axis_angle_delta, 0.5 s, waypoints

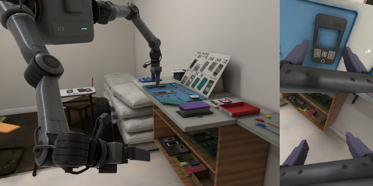R 592 -242 60, 14 84 -52, 92 8 37, 94. L 140 662 46, 0 0 -100, -77 64 0, 86. Base. Camera 918 -653 412, -55 78 -28, 82 57 -3

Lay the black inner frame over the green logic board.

right position: 0.0 0.0 0.0
left position: 0.0 0.0 -1.8; gripper: 8.1
base: 0.0 0.0 0.0
